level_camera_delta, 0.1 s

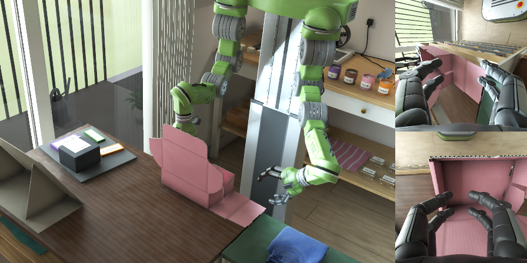R 1 980 1452, 6 99 -12, 78 -12 -62, 27, tips 19 -22 146, 18 21 146, -18 21 146, -18 -21 146. L 305 1004 1316, -59 66 47, 52 75 -41, 70, tips 18 43 147, 18 -43 147, -18 -43 147, -18 43 147. Base. Camera 1968, 3 51 86, 100 -5 0

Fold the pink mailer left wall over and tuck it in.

R517527487499499491491t500507498i500490497m500490497r500510496 L504519497499500499501t500500500i500500500m500499500r500500500 B500500500
